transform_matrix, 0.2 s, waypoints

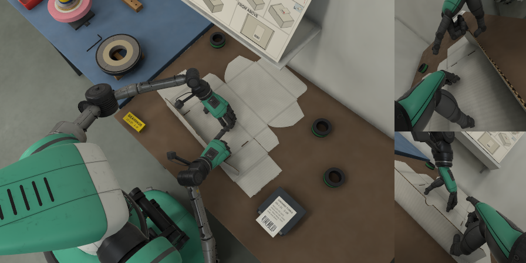R 465 -36 69, 32 5 -95, 94 14 32, 59, tips 18 18 108, 26 141 100, 6 44 74, -10 40 66, -21 39 60. L 561 70 15, 2 -2 -100, -7 100 -2, 96, tips 15 10 123, 21 -106 124, 4 -107 125, -13 -107 122, -28 -104 102. Base. Camera 235 -327 1183, 19 33 -92, 71 -70 -11
right matrix: -0.150 0.937 0.316 0.465 0.989 0.142 0.048 -0.036 0.000 0.320 -0.947 0.069; gripper: 0.059; thumb: 0.018 0.018 0.108; index: 0.026 0.141 0.100; middle: 0.006 0.044 0.074; ring: -0.010 0.040 0.066; little: -0.021 0.039 0.060
left matrix: -0.998 -0.066 0.023 0.561 -0.066 0.998 -0.019 0.070 -0.022 -0.021 -1.000 0.015; gripper: 0.096; thumb: 0.015 0.010 0.123; index: 0.021 -0.106 0.124; middle: 0.004 -0.107 0.125; ring: -0.013 -0.107 0.122; little: -0.028 -0.104 0.102
base: 0.000 0.000 0.000

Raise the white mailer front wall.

right matrix: -0.143 0.940 0.310 0.496 0.990 0.136 0.045 -0.043 0.000 0.313 -0.950 0.062; gripper: 0.056; thumb: 0.016 0.021 0.107; middle: 0.007 0.044 0.074; little: -0.021 0.039 0.059
left matrix: -0.998 -0.056 0.002 0.558 -0.056 0.998 0.024 0.073 -0.004 0.023 -1.000 0.001; gripper: 0.085; thumb: 0.016 0.008 0.123; middle: 0.006 -0.098 0.127
